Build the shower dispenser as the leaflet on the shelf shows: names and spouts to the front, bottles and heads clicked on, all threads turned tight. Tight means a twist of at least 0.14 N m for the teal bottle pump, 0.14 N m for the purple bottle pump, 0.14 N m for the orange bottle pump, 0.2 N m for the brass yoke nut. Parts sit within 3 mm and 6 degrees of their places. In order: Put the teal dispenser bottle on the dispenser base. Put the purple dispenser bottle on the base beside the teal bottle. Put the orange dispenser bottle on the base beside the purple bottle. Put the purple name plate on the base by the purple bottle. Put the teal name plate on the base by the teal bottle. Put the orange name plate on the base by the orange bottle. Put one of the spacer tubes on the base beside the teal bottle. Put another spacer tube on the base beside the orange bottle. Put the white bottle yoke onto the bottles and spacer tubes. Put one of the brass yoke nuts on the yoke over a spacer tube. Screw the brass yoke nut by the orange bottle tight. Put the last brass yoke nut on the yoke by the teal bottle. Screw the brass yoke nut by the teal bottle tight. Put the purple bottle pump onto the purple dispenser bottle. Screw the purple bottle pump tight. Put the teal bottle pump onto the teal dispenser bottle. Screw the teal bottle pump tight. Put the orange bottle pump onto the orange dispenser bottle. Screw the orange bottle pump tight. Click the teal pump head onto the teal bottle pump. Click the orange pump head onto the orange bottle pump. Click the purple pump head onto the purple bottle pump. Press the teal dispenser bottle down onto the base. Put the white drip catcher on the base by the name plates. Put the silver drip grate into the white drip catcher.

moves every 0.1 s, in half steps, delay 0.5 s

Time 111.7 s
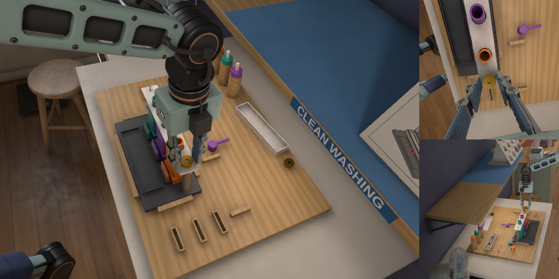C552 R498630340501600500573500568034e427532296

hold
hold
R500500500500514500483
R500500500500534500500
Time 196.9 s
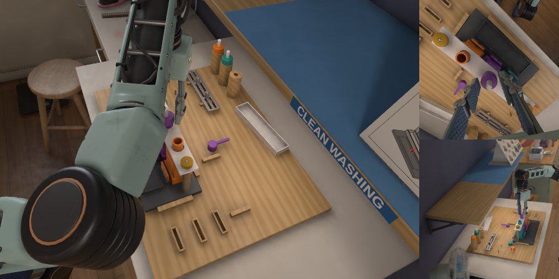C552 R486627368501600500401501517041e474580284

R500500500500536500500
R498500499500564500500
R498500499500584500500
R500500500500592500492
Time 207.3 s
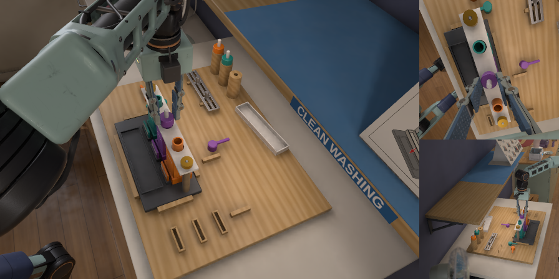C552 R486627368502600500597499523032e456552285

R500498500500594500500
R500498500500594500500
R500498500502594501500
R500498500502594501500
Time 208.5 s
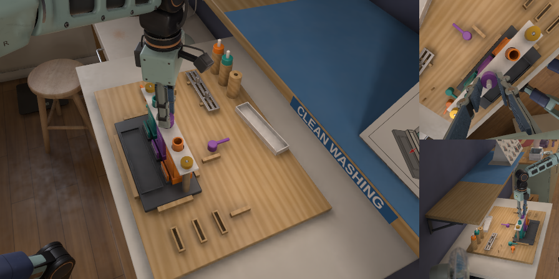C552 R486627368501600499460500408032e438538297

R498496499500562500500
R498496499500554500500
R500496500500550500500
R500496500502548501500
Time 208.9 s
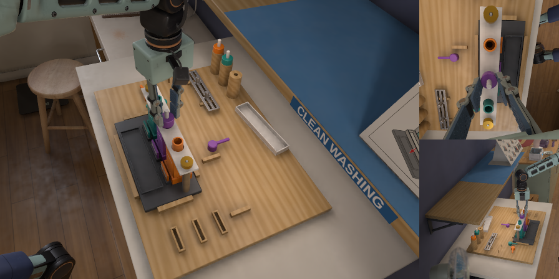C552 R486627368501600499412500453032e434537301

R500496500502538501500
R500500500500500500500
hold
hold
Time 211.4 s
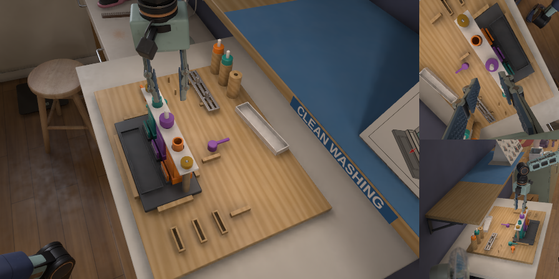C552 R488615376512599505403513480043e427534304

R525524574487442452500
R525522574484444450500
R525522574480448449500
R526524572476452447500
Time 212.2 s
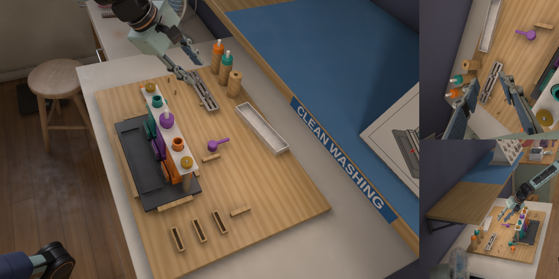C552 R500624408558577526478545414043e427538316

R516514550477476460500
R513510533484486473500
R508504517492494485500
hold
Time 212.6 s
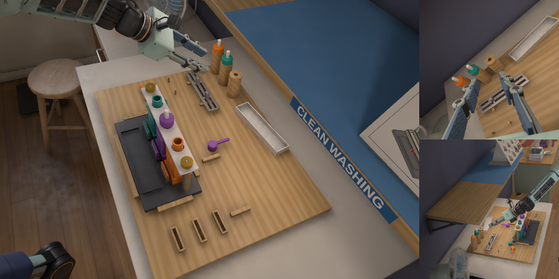C552 R506630425576555534528520406043e428546330

hold
hold
R503502499
R512506503
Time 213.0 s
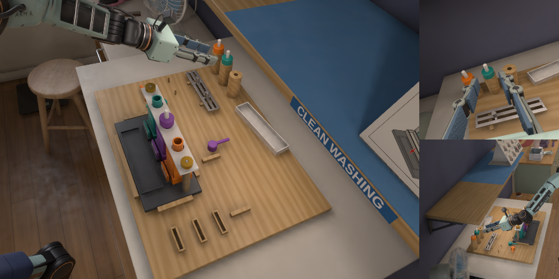C552 R508632434582542537541500409043e428553339

R523510508
R532516513
R537518515501498498500
R538520518
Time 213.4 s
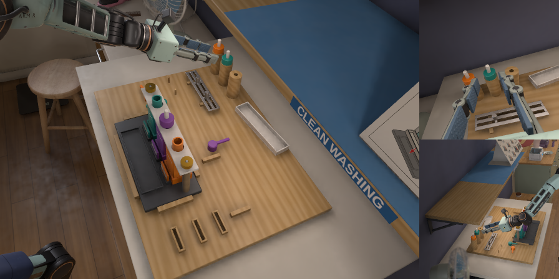C552 R508632434583542537541500409043e428553339

R536518517
R531516515500500500500
R524512511
R513506506
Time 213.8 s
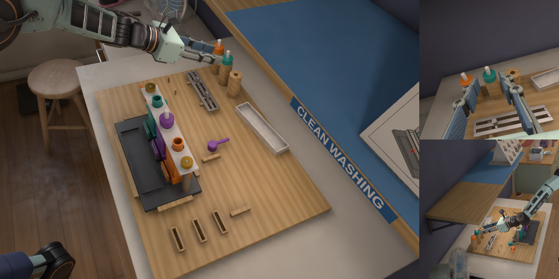C552 R514635436583542538541500409043e431557341

hold
hold
hold
R500500500500500500480
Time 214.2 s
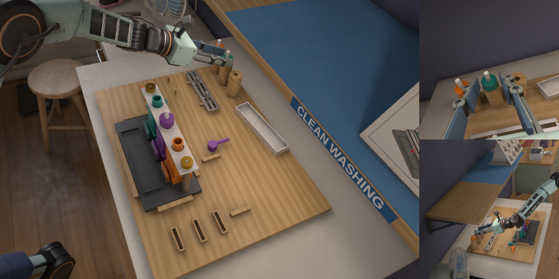C552 R521638439583542538542500409043e435563344

hold
hold
hold
hold
hold
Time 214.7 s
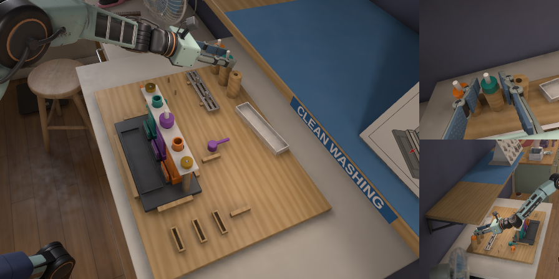C552 R522639439583542538542500409043e435564344

R500498500
R500484500
R500466500
R500448500
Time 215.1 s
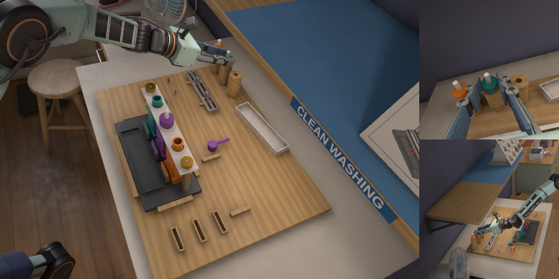C552 R522639439583542538542500409033e435564344

R500438500
R500432500
R500432500
R494444493500504500500
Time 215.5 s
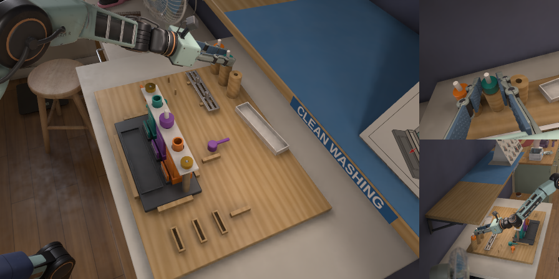C552 R522637440583542538542500409032e434562343

R484458482501508498500
R462466458501518498500
R445468434500528500500
R430470414500536500500e457460480
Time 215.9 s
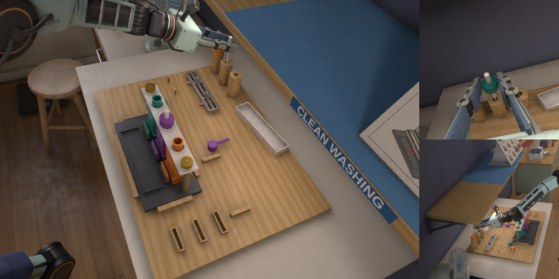C552 R522623439583542538542500409032e432556339

R422472403497542501500e457464480
R416474401497544501500e457470484
R415476403499544502500
R416478401500544500500
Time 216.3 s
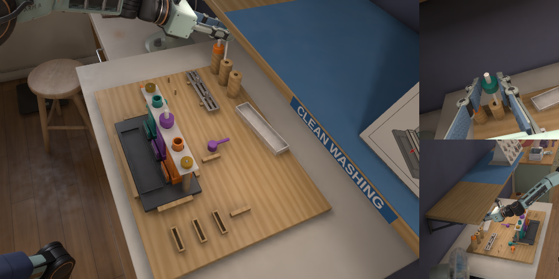C552 R516614433586541530533500406032e426549336

R417480399500544500500
R423486406497542501500
R431494417497538501500
R450500441500528500500
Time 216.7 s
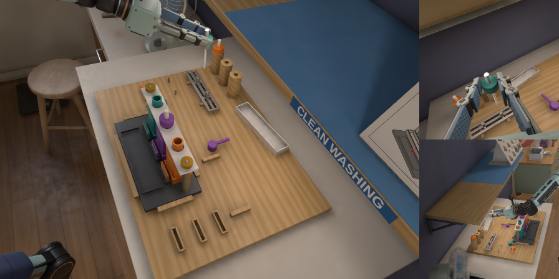C552 R499608412591541505505501400032e416541331

R469502463500518500500
R486504482
hold
hold
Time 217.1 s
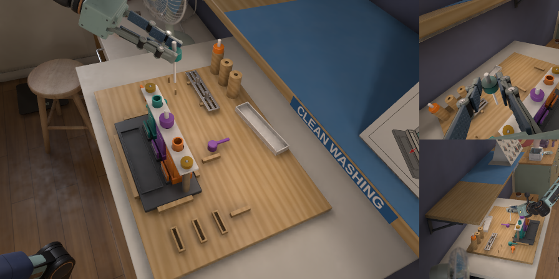C552 R482604392588541478476501403032e409538328

hold
R500510500499500502500
R502524501
R502544501
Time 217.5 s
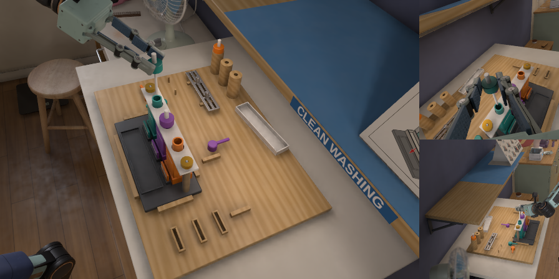C552 R476604385585541469465501406032e408537328

R499560502
R499570502
R500566500e518520524
R501550498
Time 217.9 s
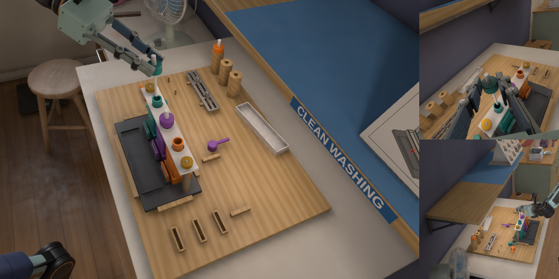C552 R476607385585542468465500406032e409538329

R501532498
R498514499
hold
R500500500
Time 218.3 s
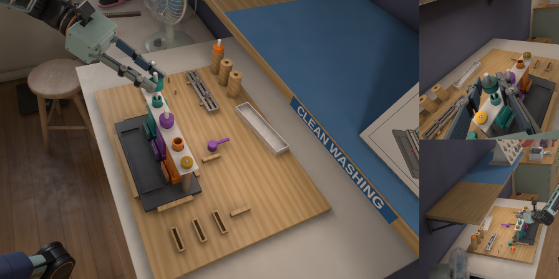C552 R476620385585542468465500406032e411542335

hold
hold
R500502500
R500506500
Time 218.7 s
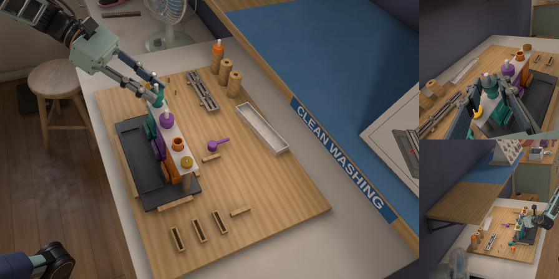C552 R476625385585542469465500406032e412544336

R500510500
R500510500
R499508502
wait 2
R499502502
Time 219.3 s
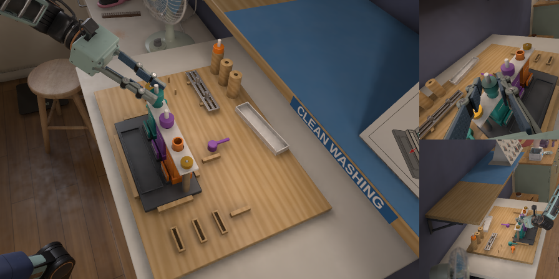C552 R476626385585542469465500406032e412544337

R499498502
hold
R499498502
R499504502
R500508500
hold
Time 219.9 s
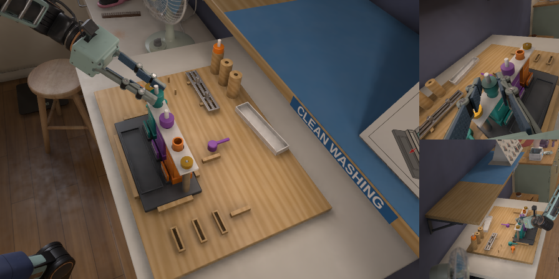C552 R476626385585542468465500406032e412544337

hold
hold
R500502500
R500500500
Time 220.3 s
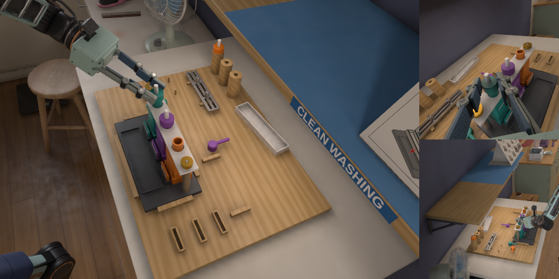C552 R476626386585542469465501406032e412544337

hold
R501500498
R501504498
R501508498
R502506501
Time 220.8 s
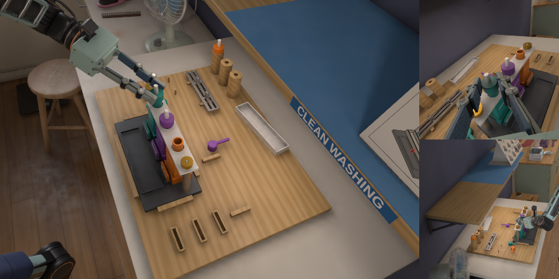C552 R476626386585542469465500406032e412544337

hold
hold
R500498500500500500510
R500498500500500500509
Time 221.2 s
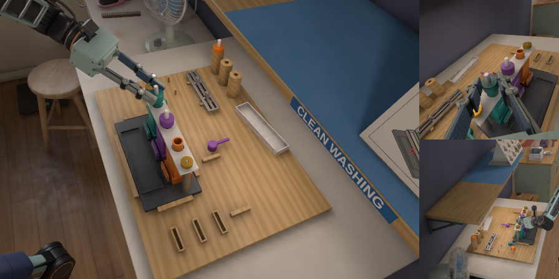C552 R476627385585542469465500406032e412544337

hold
hold
R500502500502500510500
R501500498508500526500
R504496497516500541500
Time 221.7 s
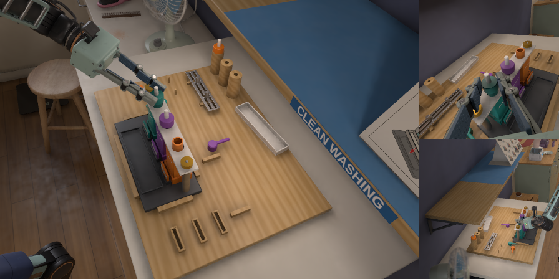C552 R476627385585542469465501406035e412544337

R504496497520500551500
R504496495522500561500
R506496496526500567500
R507498499521482568500
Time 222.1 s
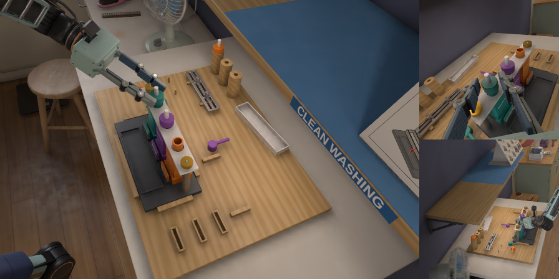C552 R476627385581550470465500406042e413542334

R506500501514450564500
R505500498508424559500e555502440
R505500498499410553500
R505502498493402543500
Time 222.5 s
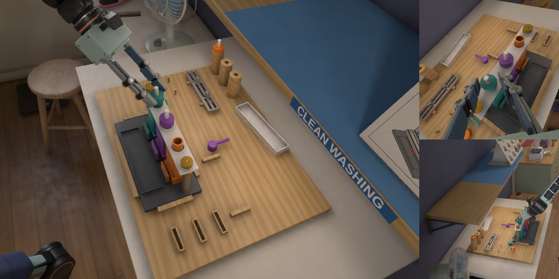C552 R477626384556580479465499406042e418536319

R502504501493398525500
R500502500495396511500
R498500499498398504500e530516488
R500502500500400500500
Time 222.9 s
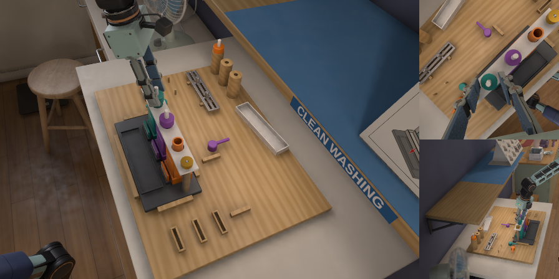C552 R478626384518598499506498400042e430536308

R501502498500398500500
R500502500500398500500
R503500499500398500500e526516488
R500500500500398500500
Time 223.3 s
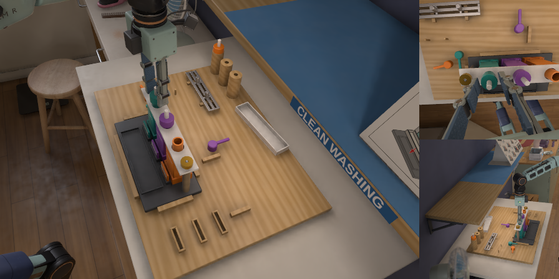C552 R479626384501600500574499433042e439542307

R500500500500398500500
R500502500500398500500e527518489
R500500500500398500500
R500500500500400500500
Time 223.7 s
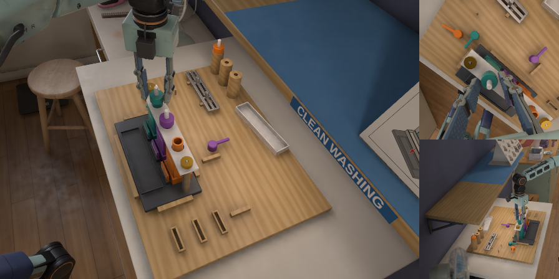C552 R479626384501600500600499502042e444544304

R499500502500400500500e527524490
R500502500500400500500
R500502500500398500500
R498500499500398500500
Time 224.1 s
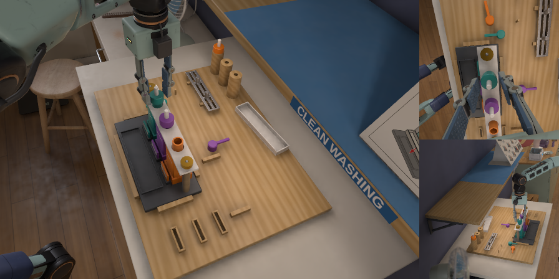C552 R479626384501600500562500578042e450548301

R500500500500400500500e526528492
R500500500500398500500
R500500500500398500500
R500500500500408500500
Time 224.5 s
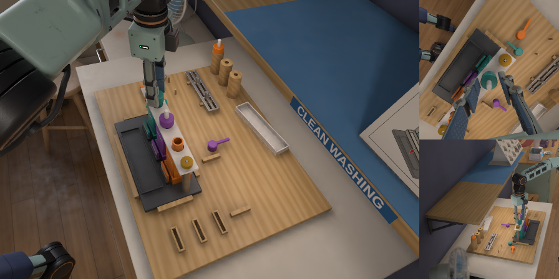C552 R479627384501600500501500600042e455553299

R500500500500434500500e518522500
R500500500500458500500
R500500500500468500500
R500502500500472500500
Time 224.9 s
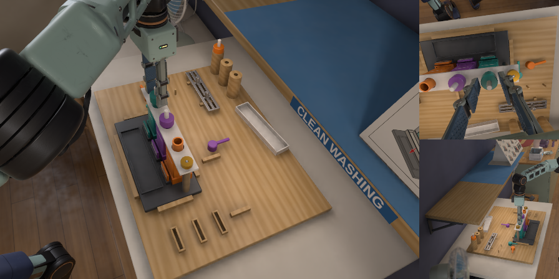C552 R479626384501600500431501573041e460559298

R497502501500470500500e523536502
R497500501498468499500e553592510
R503500499500478500500e555604515
hold
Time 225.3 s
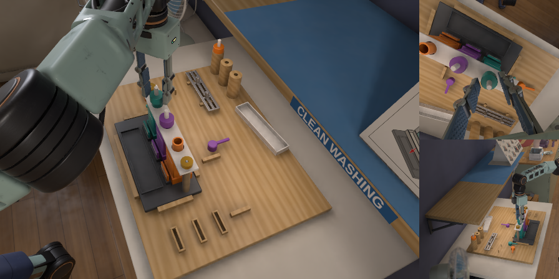C552 R479626384501600500405501532042e463562298

hold
R498500499498500499500
hold
R500500500500506500484
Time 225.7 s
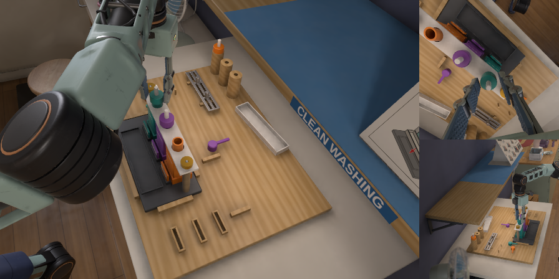C552 R479626384501600500401501511042e472577299

R500500500500520500500
R500500500500542500500
R500500500500570500500
R502500501500586500500
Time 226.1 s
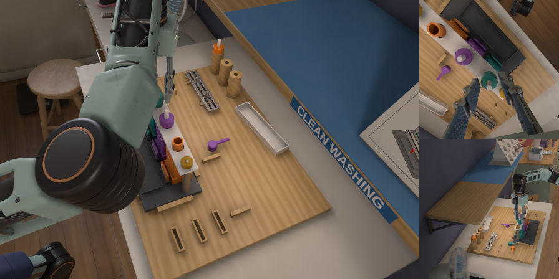C552 R479626384502600500401502511042e472578299

R502500501500590500492
R500500500500594500500
R500500500501594498500
R500500500501592498500
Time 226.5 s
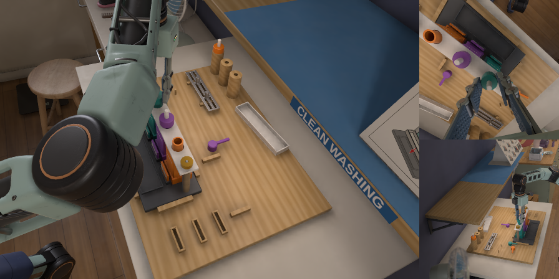C552 R479626384501600500409501541032e471575299

R500498500500590500500
R500498500500592500500
R500498500500592500500
R500498500500590500500
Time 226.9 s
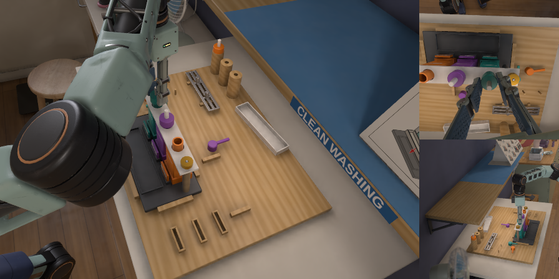C552 R479627384501600499449501586032e467569298

R500498500500592500500
R500498500500592500500
R498498499500592500500
R498498499501590498500
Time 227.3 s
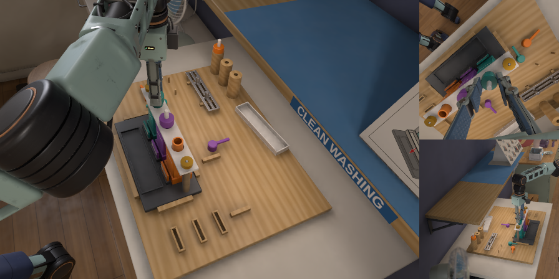C552 R479627384501600500515500599032e463562298

R499498502501592498500
R500498500500592500500
R500498500500592500500
R500498500500590500500
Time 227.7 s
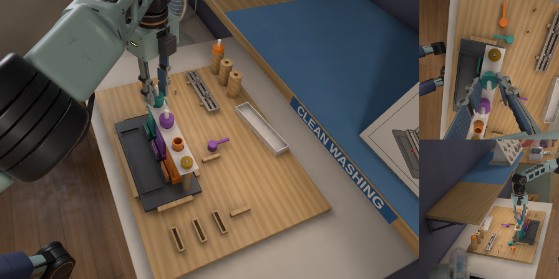C552 R479627384501600500581500559032e458555299

R498498499500592500500
R498498499500592500500
R498496499500592500500
R499496502500592500500
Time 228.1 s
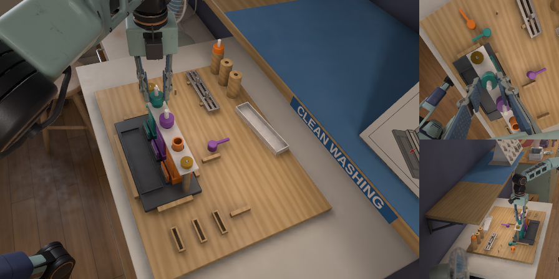C552 R479627384501600500600499503032e451550301

R499496502502592501500
R499496502503592499500
R498496499501592498500
R499496502500592500500
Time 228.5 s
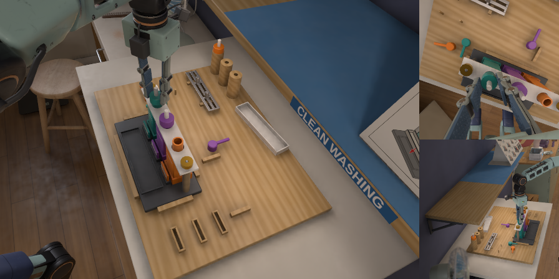C552 R479627384501600500573499432032e445545303

R499496502500592500500
R500496500500592500500
R500496500501592498500
R500496500501590498500
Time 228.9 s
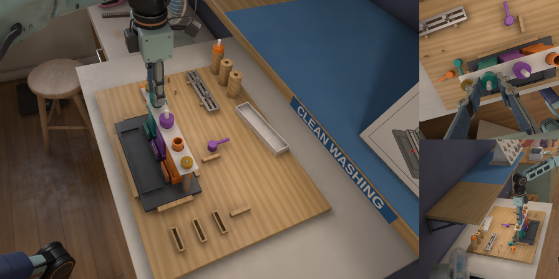C552 R479627384502600500513500401032e439541306

R500496500500592500500
R500496500500594500500
R500496500500592500500
R500496500500590500500
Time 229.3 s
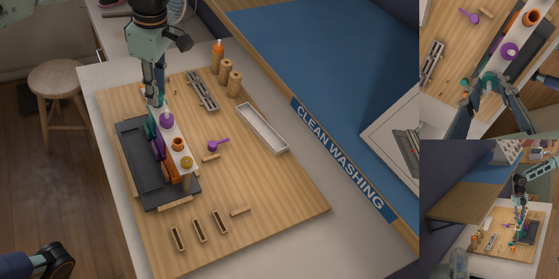C552 R479627384502600500446501416032e435540309

R500496500501582498500
R500494500501570498500
R500494500500540500500
R500494500500514500500
